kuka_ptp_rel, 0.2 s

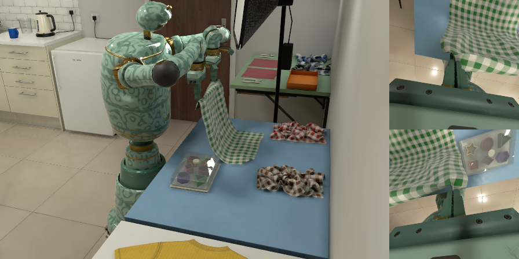R joints 116 43 -87 131 146 -115 130, 349 -148 1074, 3 -1 -100, -6 -100 1, 1. L joints 106 34 -77 125 147 -125 133, 367 110 1073, 4 0 -100, -6 -100 -1, 2. Torso joints 302. Base. Camera 737 -1626 1638, -24 87 -43, 97 25 -2

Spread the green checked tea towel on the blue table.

R: PTP_REL {A1 0.92, A2 -0.08, A3 1.12, A4 0.91, A5 -3.82, A6 -1.34, A7 1.58}
R: GRIP(0.6)
L: PTP_REL {A1 1.06, A2 -0.11, A3 0.85, A4 0.69, A5 -4.17, A6 -0.54, A7 0.32}
L: GRIP(0.7)
